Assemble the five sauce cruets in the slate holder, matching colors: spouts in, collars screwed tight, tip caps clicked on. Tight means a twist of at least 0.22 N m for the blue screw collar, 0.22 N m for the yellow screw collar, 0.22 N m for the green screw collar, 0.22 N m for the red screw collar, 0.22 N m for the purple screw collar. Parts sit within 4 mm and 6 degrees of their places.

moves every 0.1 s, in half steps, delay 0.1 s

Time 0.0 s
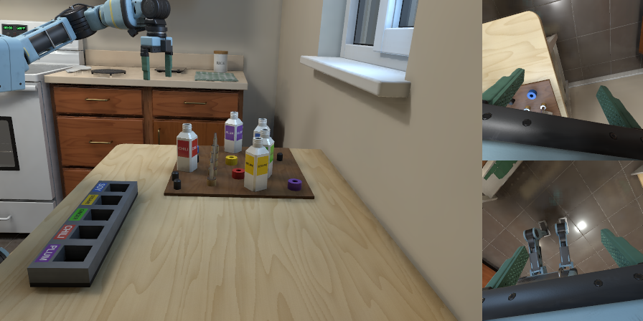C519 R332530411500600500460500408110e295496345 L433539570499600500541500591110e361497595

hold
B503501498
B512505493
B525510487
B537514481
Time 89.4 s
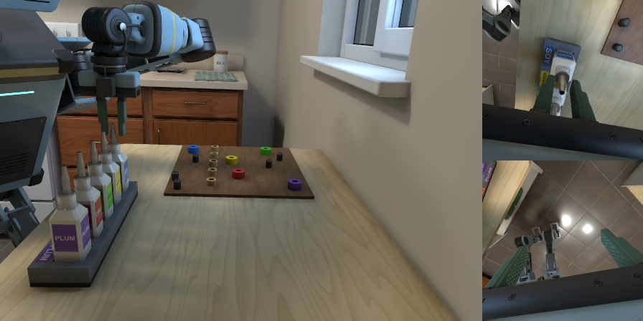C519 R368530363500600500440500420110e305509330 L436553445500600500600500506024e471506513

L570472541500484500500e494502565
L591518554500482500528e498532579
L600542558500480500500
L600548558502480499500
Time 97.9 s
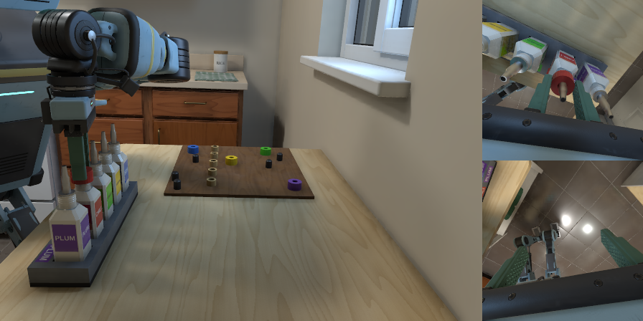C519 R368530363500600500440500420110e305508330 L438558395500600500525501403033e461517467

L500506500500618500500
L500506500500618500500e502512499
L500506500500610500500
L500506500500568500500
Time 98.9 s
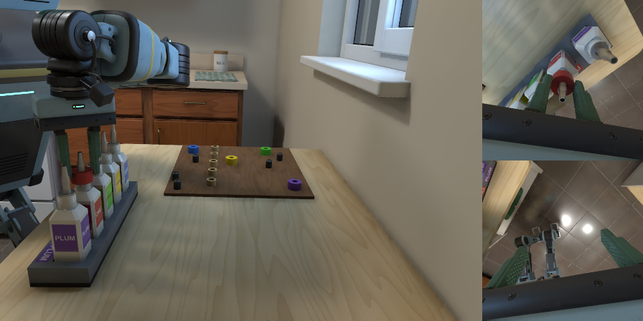C519 R368530363500600500440500420110e305508330 L438558395500600500420500441033e462520467

hold
hold
hold
L500498500500494500500
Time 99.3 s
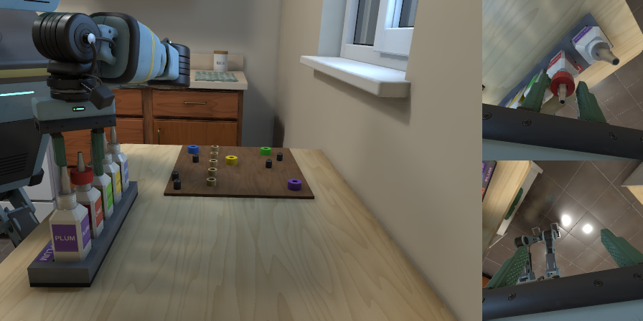C519 R368530363500600500440500420110e305509330 L438559395500600500420500441044e462520467

L500500500500454500500e500490503
L500500500500412500500
L500500500500390500500
L500502500501384502500e500492500
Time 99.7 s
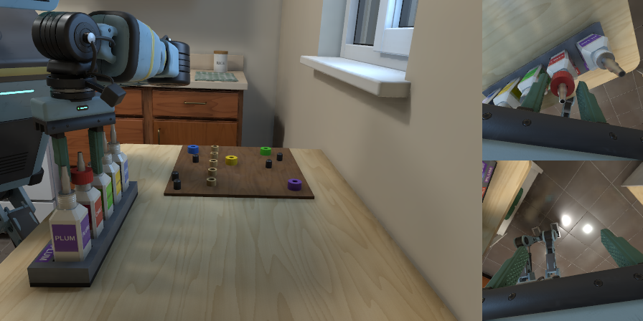C519 R368530363500600500440500420110e305508330 L438559395500600500436500423044e462519467

L500500500500382500500
L501500502500382500500
L500500500500384500500e498490501
L500502500501384502500
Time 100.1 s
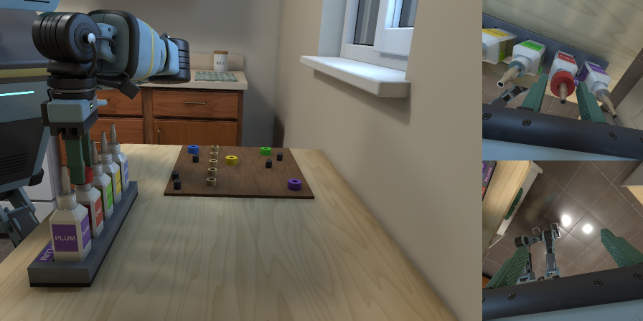C519 R368530363500600500440500420110e305508330 L438559395500600500517500401044e462517468

L500500500501382502500e498488501
L500500500500382500500
L500498500500384500500e498482504
L500502500501384502500
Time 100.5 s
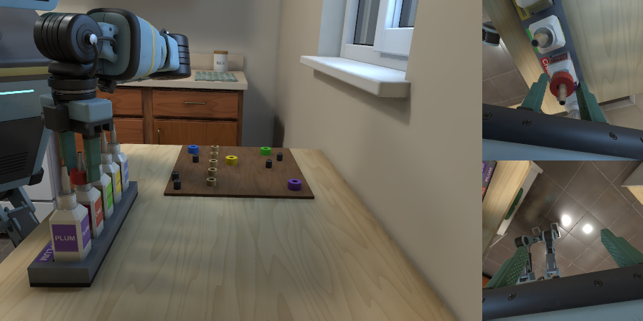C519 R368530363500600500440500420110e305508330 L438559395500600500592501461044e461515468

L500500500501382502500
L500500500500382500500e498486504
L500500500500384500500
L500500500500384500500e497484503
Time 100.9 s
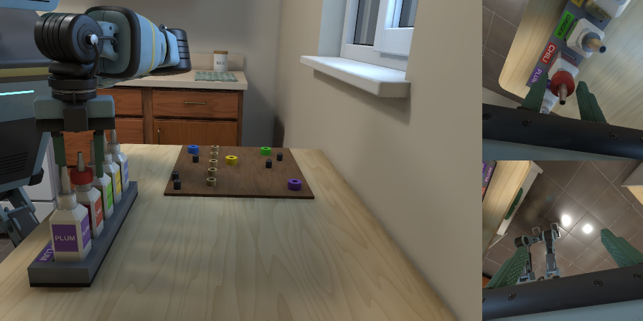C519 R368530363500600500440500420110e305508330 L438560395499600500589501546044e461512469

L500500500500382500500
L500500500501382502500e494480499
L500500500501382502500
L500500500500384500500
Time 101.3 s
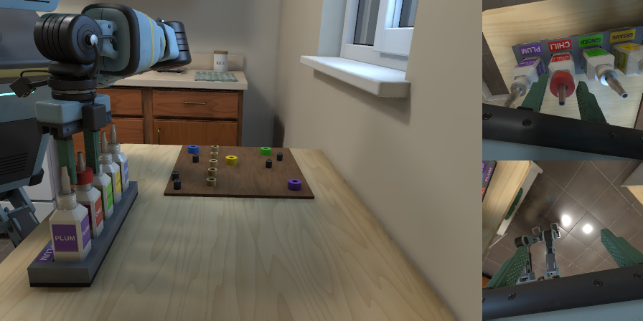C519 R368530363500600500440500420110e305508330 L438560395499600500521500598044e460508469

L500502500500386500500e494480502
L500500500500394500500
L500500500500434500500
hold
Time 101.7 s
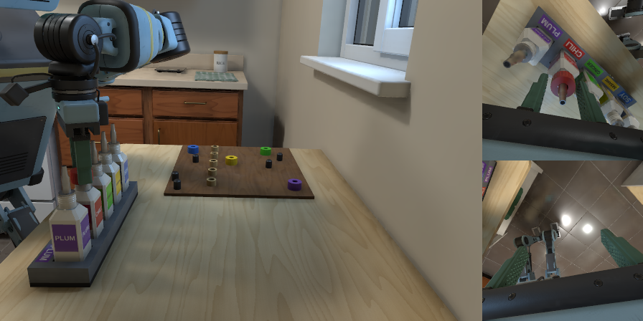C519 R368530363500600500440500420110e305508330 L438560395499600500448500586044e459504470

hold
hold
L500500500500500500475
hold
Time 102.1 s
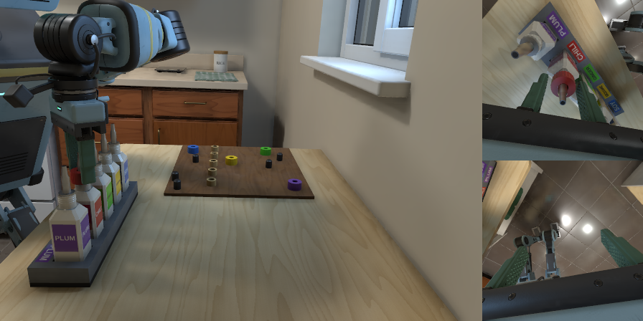C519 R368530363500600500440500420110e305508330 L438560395500600500433500574044e459504470

hold
hold
L500500500500526500500
L500500500500572500500
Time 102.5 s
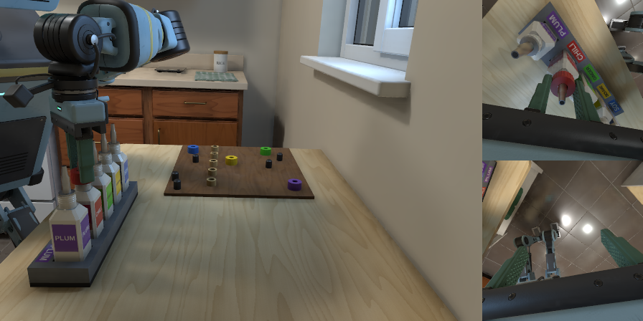C519 R368530363500600500440500420110e305508330 L438560396500600500435500576033e459504470

L500500500500604500500e504514499
L500500500500614500500
L499502498500618500500
L500502500500618500500e503518495
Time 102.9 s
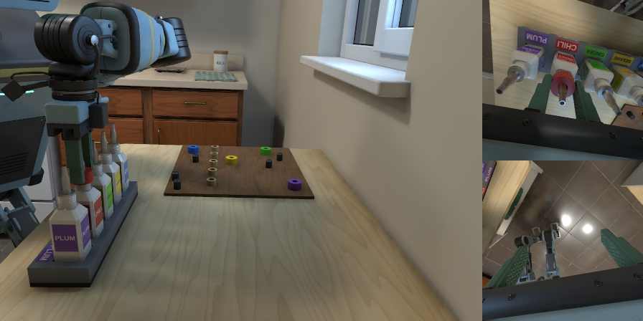C519 R368530363500600500440500420110e305508330 L438560395499600500505500600033e460507469

L500502500500618500500
L500502500500618500500
L499502498500618500500e501514494
L499502498499616498500
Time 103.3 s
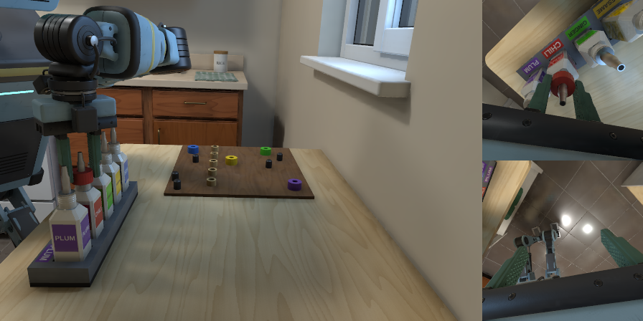C519 R368530363500600500440500420110e305508330 L438560395499600500574501567033e461512469

L500502500499616498500
L500502500500618500500e502512499
L500502500500618500500
L500502500500618500500e500508497
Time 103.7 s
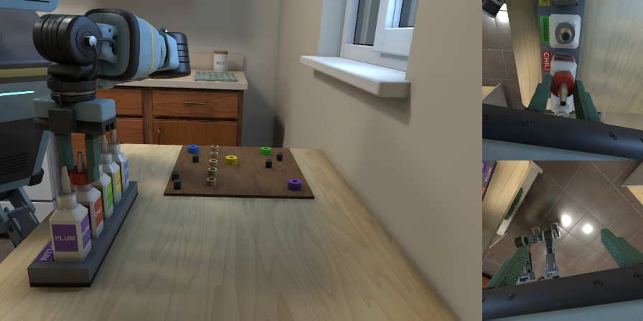C519 R368530363500600500440500420110e305508330 L438560395499600501597501475033e461514468

L500502500500618500500
L500502500497618500500
L500502500497618500500e503510500
L500502500500616500500
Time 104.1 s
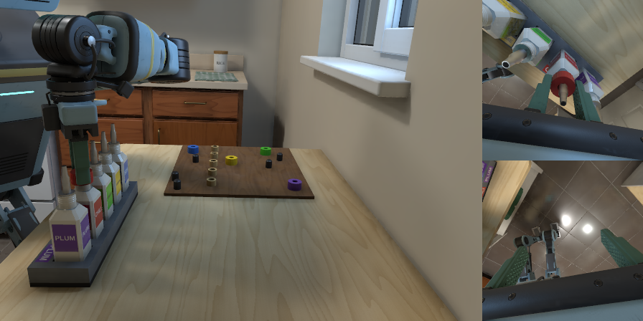C519 R368530363500600500440500420110e305508330 L438560395500600501542501409033e461517467

L500502500500616500500
L500502500497618500500e502506499
L500502500497618500500
L500504500498616501500
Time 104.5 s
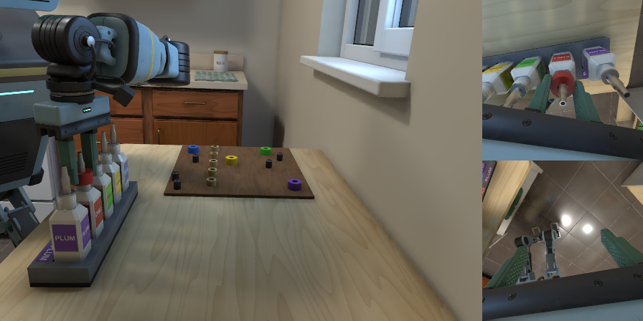C519 R368530363500600500440500420110e305508330 L438560396500600501457501410033e461519467

L500502500498590501500
L500502500498544501500
hold
hold
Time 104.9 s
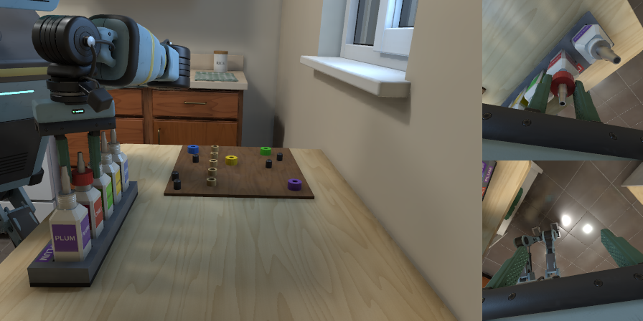C519 R368530363500600500440500420110e305508330 L438560396500600501417501444033e462521467

L499502498500500500511
hold
L500502500498498501500
hold
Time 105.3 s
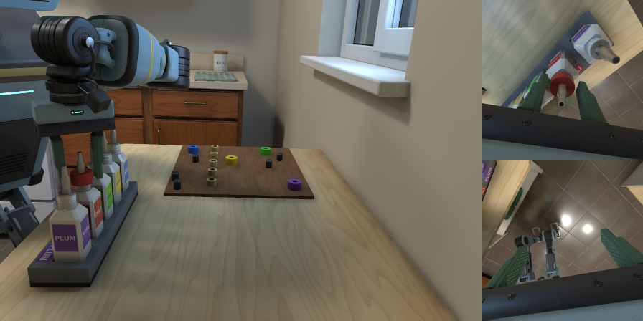C519 R368530363500600500440500420110e305508330 L438561395500600501417501444044e462521467

L500500500500492500500
L500498500500452500500e500488503
L499498498500408500500
L500500500500388500500
